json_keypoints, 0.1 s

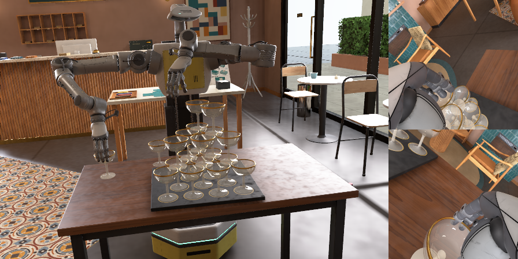R 483 -414 105, 0 0 -100, 100 9 0, 81, tips 11 7 135, 25 104 137, 6 104 136, -12 103 131. L 557 -77 373, 1 0 -100, -86 52 -1, 103, tips 9 9 133, 25 -111 135, 6 -111 135, -11 -111 131. Base. Camera 1973 -175 609, -96 11 -27, 13 99 -6
{"right": {"points": [483.4, -414.8, 224.7, 432.8, -418.7, 104.9, 533.4, -410.0, 104.6], "thumb": [11.3, 6.6, 135.2], "index": [25.0, 103.9, 136.8], "middle": [6.4, 103.8, 135.6], "ring": [-11.6, 102.9, 131.1]}, "left": {"points": [555.2, -76.5, 493.2, 504.1, -44.8, 372.4, 609.8, -108.4, 374.0], "thumb": [9.0, 8.6, 133.3], "index": [24.9, -110.8, 134.8], "middle": [6.2, -111.2, 135.3], "ring": [-11.3, -110.9, 131.5]}, "base": [0.0, 0.0, 0.000]}

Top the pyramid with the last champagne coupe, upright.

{"right": {"points": [483.4, -415.1, 229.5, 440.0, -418.2, 109.6, 525.9, -410.8, 109.3], "thumb": [10.3, 41.7, 131.2], "index": [23.2, 84.1, 138.8], "middle": [6.4, 92.2, 135.5], "ring": [-11.6, 102.7, 131.2]}, "left": {"points": [511.7, -104.4, 476.5, 460.5, -70.9, 356.1, 564.2, -138.4, 356.9], "thumb": [8.6, 8.4, 133.3], "index": [24.8, -111.3, 135.0], "middle": [6.1, -111.4, 135.3], "ring": [-11.3, -111.0, 131.5]}}
